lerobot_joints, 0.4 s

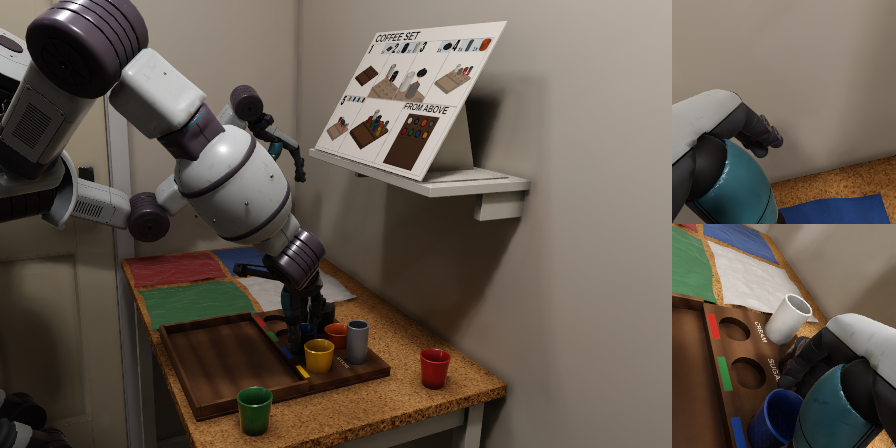R joints 38 126 -53 113 22 30 64, 476 -609 64, 10 7 -99, 83 54 12, 62, tips 21 16 153, 30 99 155, 6 99 155. L joints 96 -10 -27 87 3 -114 30, 839 -112 264, 0 0 -100, -100 0 0, 119, tips 21 13 152, 30 -130 154, 6 -130 154. Torso joints 336. Base. Camera -231 -1388 570, 69 68 -26, 71 -71 4
{"right_j1.pos": 38.3, "right_j2.pos": 126.4, "right_j3.pos": -53.4, "right_j4.pos": 112.6, "right_j5.pos": 21.6, "right_j6.pos": 29.7, "right_j7.pos": 64.3, "right_grip.pos": 52, "right_thumb_x.pos": 21.2, "right_thumb_y.pos": 16.4, "right_thumb_z.pos": 153.4, "right_index_x.pos": 30.1, "right_index_y.pos": 99.2, "right_index_z.pos": 154.7, "right_middle_x.pos": 5.5, "right_middle_y.pos": 99.1, "right_middle_z.pos": 154.7, "left_j1.pos": 95.7, "left_j2.pos": -9.9, "left_j3.pos": -26.7, "left_j4.pos": 86.9, "left_j5.pos": 3.3, "left_j6.pos": -113.7, "left_j7.pos": 29.6, "left_grip.pos": 100, "left_thumb_x.pos": 21.4, "left_thumb_y.pos": 13.5, "left_thumb_z.pos": 151.9, "left_index_x.pos": 29.9, "left_index_y.pos": -129.6, "left_index_z.pos": 153.6, "left_middle_x.pos": 5.8, "left_middle_y.pos": -130.1, "left_middle_z.pos": 154.5, "t1.pos": 336.1, "forward.pos": 0.0, "left.pos": 0.0, "turn_left.pos": 0.0}

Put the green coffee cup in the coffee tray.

{"right_j1.pos": 39.0, "right_j2.pos": 129.5, "right_j3.pos": -53.4, "right_j4.pos": 113.2, "right_j5.pos": 22.0, "right_j6.pos": 31.8, "right_j7.pos": 65.6, "right_grip.pos": 53, "right_thumb_x.pos": 21.0, "right_thumb_y.pos": 16.6, "right_thumb_z.pos": 153.4, "right_index_x.pos": 30.1, "right_index_y.pos": 100.2, "right_index_z.pos": 154.7, "right_middle_x.pos": 5.6, "right_middle_y.pos": 99.8, "right_middle_z.pos": 154.7, "left_j1.pos": 95.7, "left_j2.pos": -9.9, "left_j3.pos": -26.7, "left_j4.pos": 86.9, "left_j5.pos": 3.3, "left_j6.pos": -113.7, "left_j7.pos": 29.6, "left_grip.pos": 100, "left_thumb_x.pos": 21.4, "left_thumb_y.pos": 13.5, "left_thumb_z.pos": 151.9, "left_index_x.pos": 29.9, "left_index_y.pos": -129.6, "left_index_z.pos": 153.6, "left_middle_x.pos": 5.8, "left_middle_y.pos": -130.1, "left_middle_z.pos": 154.5, "t1.pos": 336.1, "forward.pos": 0.0, "left.pos": 0.0, "turn_left.pos": 0.0}
